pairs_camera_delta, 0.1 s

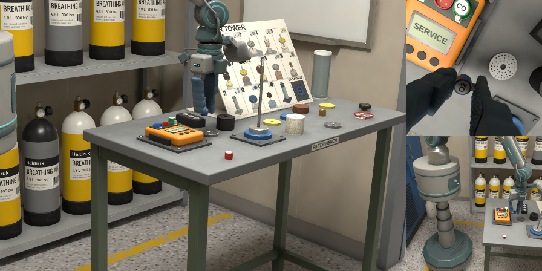R 11 -71 1789, -4 96 28, 53 -22 82, 23. Base. Camera 511, 4 -96 -28

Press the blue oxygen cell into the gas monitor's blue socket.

position x=-38 y=-10 z=-4 rotation rx=-1.2 ry=+19.6 rz=+6.0 grip=-9 | base forward=+0 left=+0 turn_left=+0.0
